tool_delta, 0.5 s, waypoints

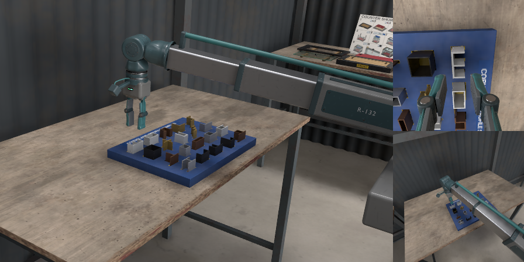R -152 495 1341, 0 100 0, -84 0 54, 31. Base. Camera 1465, 2 36 93, 100 -6 0

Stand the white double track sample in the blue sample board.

R500500441500500500543
